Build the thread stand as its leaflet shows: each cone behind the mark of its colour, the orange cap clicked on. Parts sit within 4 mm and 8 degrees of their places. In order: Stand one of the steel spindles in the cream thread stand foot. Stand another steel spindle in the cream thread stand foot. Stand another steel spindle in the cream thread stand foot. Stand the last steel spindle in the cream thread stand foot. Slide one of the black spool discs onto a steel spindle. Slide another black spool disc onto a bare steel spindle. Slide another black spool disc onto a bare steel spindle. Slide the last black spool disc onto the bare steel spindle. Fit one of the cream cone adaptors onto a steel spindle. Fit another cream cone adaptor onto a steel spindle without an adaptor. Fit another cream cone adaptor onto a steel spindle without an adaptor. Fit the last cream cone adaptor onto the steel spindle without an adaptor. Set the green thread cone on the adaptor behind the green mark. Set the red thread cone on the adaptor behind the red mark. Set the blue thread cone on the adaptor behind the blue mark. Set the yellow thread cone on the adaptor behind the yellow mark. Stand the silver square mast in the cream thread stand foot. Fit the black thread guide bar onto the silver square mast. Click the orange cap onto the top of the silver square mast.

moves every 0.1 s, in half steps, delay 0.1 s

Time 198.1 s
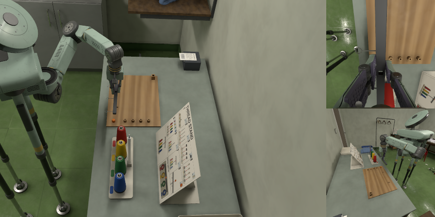C549 R459791534500600500600500505017e402748598

R534444408e583470445
R534448408e592488442
R532452406e585484434
R530460404e583490429
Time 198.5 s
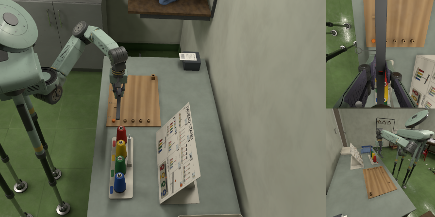C549 R467779513499600500600501505017e420744585

R527466400e578492423
R525474395e570488418
R521482393e567494414
R516490392e567506412
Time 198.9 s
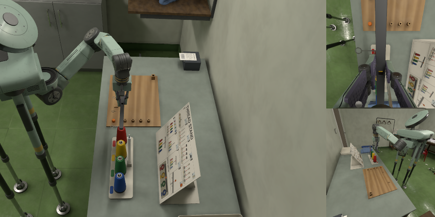C549 R472773494499600500600501505017e436741568

R514498392e555502412
R515502394e539492411
R513500396e530488410
R512500406e525494419
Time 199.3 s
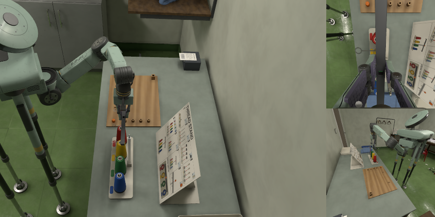C549 R475773471499600500600501505017e445741548

R512502424e527510433
R509502449e523518451
R504502467e517518470
R502500484e508510485
